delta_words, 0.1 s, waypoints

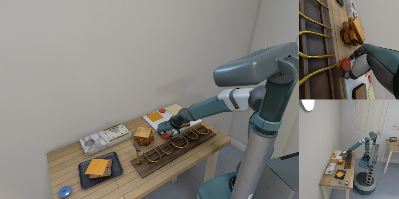R 61 713 799, 11 95 30, -94 0 34, 27, tips 15 18 125, 15 77 126, 6 43 72. Camera 731, -2 50 86, 100 4 0

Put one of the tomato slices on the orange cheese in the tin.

R up 13 tipaway 0 close 4t500503500i500498500m500500500
